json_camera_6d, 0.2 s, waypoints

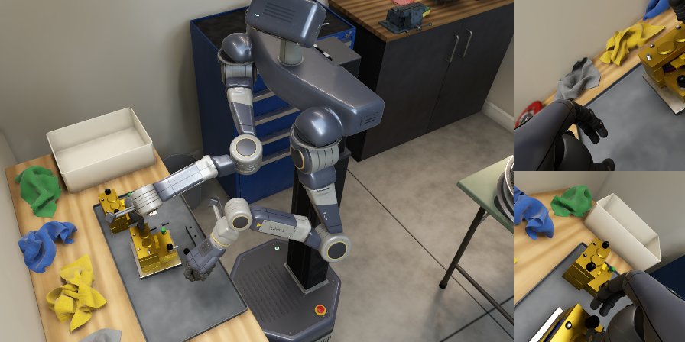R -371 161 1461, 0 71 71, -55 -59 59, 24, tips 14 27 124, 24 66 125, 6 65 125, -10 40 58, -21 40 52. L -156 289 1337, 0 71 71, 88 -34 34, 28, tips 15 -25 124, 23 -68 126, 6 -68 126, -10 -40 66, -22 -39 60. Base. Camera 1272, 0 -71 -71
{"right": {"position": [-0.371, 0.161, 1.461], "rotation": [-0.837, 0.388, -0.386, -0.547, -0.594, 0.590], "gripper": 0.024, "thumb": [0.014, 0.027, 0.124], "index": [0.024, 0.066, 0.125], "middle": [0.006, 0.065, 0.125], "ring": [-0.010, 0.040, 0.058], "little": [-0.021, 0.040, 0.052]}, "left": {"position": [-0.156, 0.289, 1.337], "rotation": [-0.478, -0.622, 0.620, 0.878, -0.335, 0.340], "gripper": 0.028, "thumb": [0.015, -0.025, 0.124], "index": [0.023, -0.068, 0.126], "middle": [0.006, -0.068, 0.126], "ring": [-0.010, -0.040, 0.066], "little": [-0.022, -0.039, 0.060]}, "base": [0.000, 0.000, 0.000]}

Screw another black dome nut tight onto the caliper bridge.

{"right": {"position": [-0.370, 0.161, 1.462], "rotation": [-0.519, 0.605, -0.603, -0.855, -0.370, 0.364], "gripper": 0.027, "thumb": [0.014, 0.025, 0.124], "index": [0.024, 0.068, 0.125], "middle": [0.007, 0.068, 0.126], "ring": [-0.010, 0.040, 0.062], "little": [-0.022, 0.040, 0.056]}, "left": {"position": [-0.156, 0.289, 1.337], "rotation": [-0.476, -0.622, 0.622, 0.879, -0.333, 0.340], "gripper": 0.028, "thumb": [0.015, -0.025, 0.124], "index": [0.023, -0.068, 0.125], "middle": [0.006, -0.068, 0.126], "ring": [-0.010, -0.040, 0.066], "little": [-0.021, -0.039, 0.060]}, "base": [0.000, 0.000, 0.001]}
